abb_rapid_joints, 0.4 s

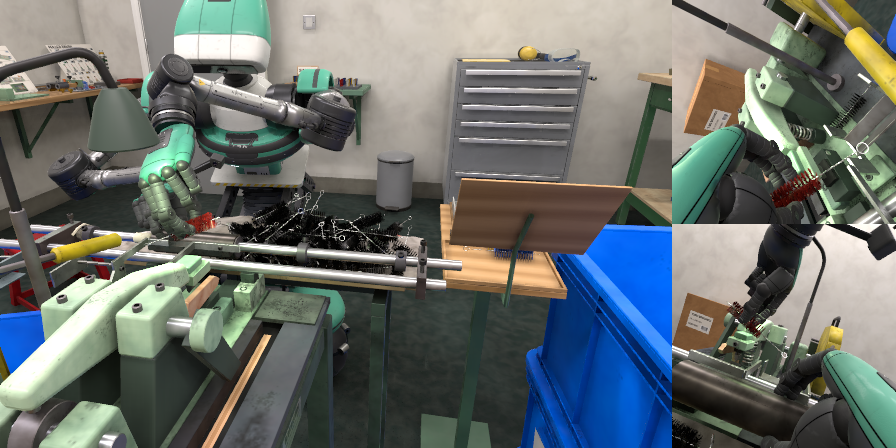R joints 80 37 -70 121 -9 -65 92, 639 14 765, 60 37 -71, 78 -8 63, 42, tips 15 20 124, 24 73 125, 7 79 125, -10 41 61, -21 40 55. L joints 115 14 -69 64 41 -91 27, 759 105 848, 3 38 -92, -99 10 1, 19, tips 16 -29 124, 24 -63 126, 6 -64 125, -10 -43 56, -22 -42 50. Torso joints 45. Base. Camera 1318 376 1092, -92 -10 -39, -10 99 -1
T_ROB_R: MoveAbsJ [79.6,36.5,-70.4,120.5,-9.0,-65.1,92.2], vmax, fine, tool0;
T_ROB_R: g_MoveTo 41.5;
T_ROB_R: Set_thumb [15.4,19.7,123.9];
T_ROB_R: Set_index [23.7,73.2,125.0];
T_ROB_R: Set_middle [7.1,79.2,124.6];
T_ROB_R: Set_ring [-9.7,41.1,60.9];
T_ROB_R: Set_little [-21.4,40.2,55.3];
T_ROB_L: MoveAbsJ [115.5,14.4,-68.7,64.1,41.5,-91.2,27.3], vmax, fine, tool0;
T_ROB_L: g_MoveTo 19.1;
T_ROB_L: Set_thumb [15.7,-29.3,124.0];
T_ROB_L: Set_index [23.9,-63.2,125.6];
T_ROB_L: Set_middle [6.4,-63.5,125.0];
T_ROB_L: Set_ring [-10.0,-43.2,55.7];
T_ROB_L: Set_little [-21.9,-41.7,50.4];
Set_torso [45.1];
Set_base [0.0,0.0,0.0];

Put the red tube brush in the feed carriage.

T_ROB_R: MoveAbsJ [79.6,36.5,-70.3,120.1,-8.3,-65.0,92.1], vmax, fine, tool0;
T_ROB_R: g_MoveTo 26.7;
T_ROB_R: Set_thumb [16.1,25.6,123.1];
T_ROB_R: Set_index [23.1,71.0,124.3];
T_ROB_R: Set_middle [6.6,76.7,124.5];
T_ROB_R: Set_ring [-9.8,41.2,61.0];
T_ROB_R: Set_little [-21.0,40.2,55.3];
T_ROB_L: MoveAbsJ [117.5,2.7,-70.3,44.8,38.8,-83.9,23.3], vmax, fine, tool0;
T_ROB_L: g_MoveTo 4.2;
T_ROB_L: Set_thumb [16.3,-40.7,121.0];
T_ROB_L: Set_index [23.1,-57.4,123.6];
T_ROB_L: Set_middle [6.2,-59.0,123.1];
T_ROB_L: Set_ring [-10.1,-43.4,55.6];
T_ROB_L: Set_little [-21.4,-41.3,50.7];
Set_base [-0.1,0.0,0.0];
